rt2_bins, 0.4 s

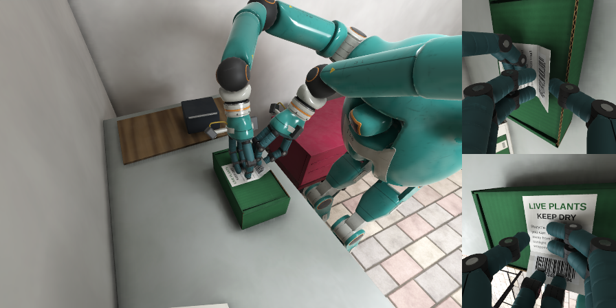R 568 -3 93, 3 38 -92, -3 -92 -38, 18, tips 0 -19 146, 12 16 146, -12 17 146. L 514 -14 102, 55 -3 -84, -83 6 -55, 12, tips 0 18 145, 12 -11 146, -12 -11 146. Base. Camera 755 340 530, -29 -66 -70, -92 40 0

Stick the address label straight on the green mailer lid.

0 128 128 128 128 128 128 198 128 128 128 128 129 128 128 129 128 123 128 128 130 149 127 204 128 132 129 128 127 129 128 127 128 128 128 128
